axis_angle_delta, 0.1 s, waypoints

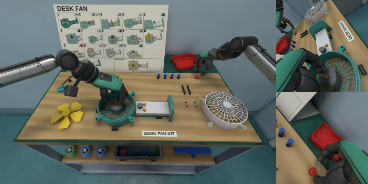R 655 -317 60, -1 0 -100, 94 33 0, 32, tips 15 24 125, 24 70 125, 6 71 125, -10 40 66, -21 39 59. L 444 90 78, -1 -1 -100, -16 99 -1, 22, tips 15 -28 124, 23 -65 126, 6 -65 126, -10 -41 64, -21 -39 59. Base. Head 0 40. Camera 149 0 469, 66 0 -75, 0 -100 0

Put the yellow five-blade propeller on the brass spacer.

right position: 0.0 0.0 0.0; rotation: -0.14 -0.22 0.97 0.5; gripper: 3.2; thumb: 0.0 0.0 0.0; index: 0.0 -0.1 0.0; middle: 0.0 0.0 0.0; ring: 0.0 0.0 0.0; little: 0.0 0.0 -0.1
left position: -0.1 1.1 4.2; gripper: 4.1; thumb: 0.0 0.9 0.0; index: 0.0 -1.1 0.0; middle: 0.0 -1.1 0.0; ring: 0.0 0.0 0.1; little: 0.1 0.0 0.1
base: 0.1 0.0 0.0
head: 0.1 -0.3
